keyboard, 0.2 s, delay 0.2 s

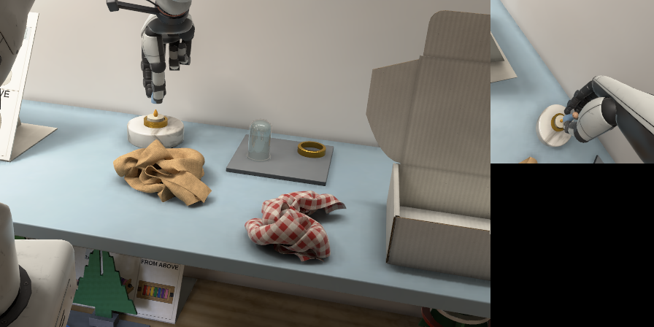R -164 420 1275, 1 100 -1, -23 1 97, 13, tips 21 46 176, 34 80 178, 9 81 177, -14 61 80, -31 59 72. Camera 531, 3 41 91, 100 -6 0

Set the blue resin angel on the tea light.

> x13
